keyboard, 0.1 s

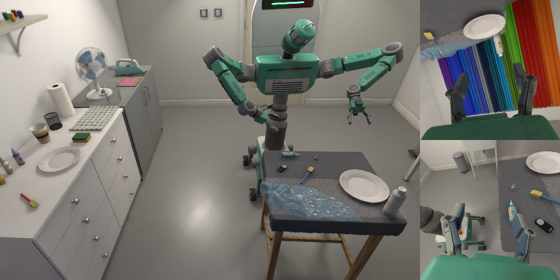R 352 821 1239, 84 54 3, -16 31 -94, 89. L 789 787 1168, -13 40 -91, 98 -6 -16, 84. Base. Camera 1009, -3 60 80, 100 4 0

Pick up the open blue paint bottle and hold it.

R> d6 f5 s5 k1 j3 x7 L> a6 f2 s2 i3 q2 j2 x8
